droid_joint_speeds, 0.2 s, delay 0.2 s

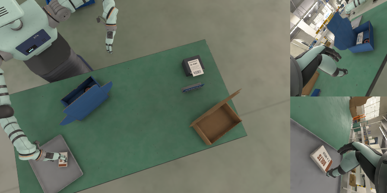R joints 63 43 -18 52 82 -70 -39, 724 -354 68, 31 -26 -91, 64 77 0, 66, tips 13 0 105, 17 78 105, 4 79 105. L joints 9 94 20 117 132 -68 2, 446 322 242, 12 -13 -98, -69 70 -18, 36, tips 12 -14 105, 18 -64 105, 4 -63 105. Torso joints 192. Base. Camera 999 99 1259, -18 17 -97, 67 74 0

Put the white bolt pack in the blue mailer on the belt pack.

[-0.03, -0.03, -0.01, -0.04, -0.04, 0.07, -0.03, 0.18, 0.000, 0.000, 0.000, 0.000, 0.000, 0.000, 0.000, 0.000, 0.000, 0.01, 0.00, -0.01, 0.00, 0.00, 0.00, 0.00, 0.55, 0.000, 0.000, 0.000, 0.000, 0.000, 0.000, 0.000, 0.000, 0.000, 0.000, 0.000, 0.000, 0.00]
